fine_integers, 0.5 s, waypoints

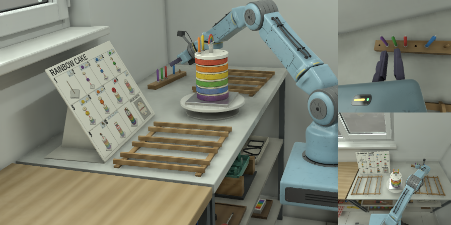R 715 -381 96, 87 3 -50, 3 -100 -1, 15. Base. Camera -19 1576 570, 35 -88 -31, -94 -35 -5
71507,-38075,9607,-27040,-298,-15625,1493,0,0,0

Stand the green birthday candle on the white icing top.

76686,-38134,6227,-27091,73,-15723,1494,0,4,1
